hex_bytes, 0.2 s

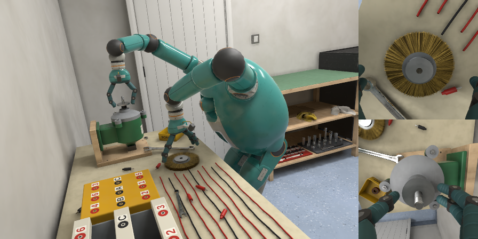R -280 240 1136, -3 100 -2, -97 -4 -24, 65, tips 0 -42 145, 12 41 147, -12 40 146. L -45 436 970, 0 100 0, -68 0 -73, 126, tips 0 93 134, 12 -92 135, -12 -92 135. Base. Camera 1282, -3 29 96, 99 12 0

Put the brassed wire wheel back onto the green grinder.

8008017F2800800800763800800800800800800800800800800800800800800800000800800800800800800800800800800800800
